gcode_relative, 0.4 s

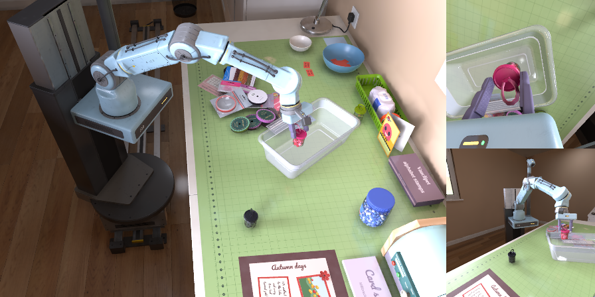R 772 15 179, 31 -18 -93, -50 -86 0, 46. Base. Camera 925 -927 1141, -27 61 -75, 92 40 0

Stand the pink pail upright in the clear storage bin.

G91 G1 X-0.2 Y1.2 Z-21.7 A0.0 B0.0 C0.0 S36.3
